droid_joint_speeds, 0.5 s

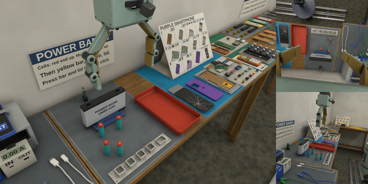R joints -37 27 95 0 58 39, 636 458 273, 0 0 -100, 4 100 0, 176. Torso joints 155. Camera 248 767 597, 58 -54 -61, -67 -74 3

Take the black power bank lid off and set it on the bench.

[0.06, 0.13, -0.11, 0.00, -0.03, 0.95, 0.37, 0.000]
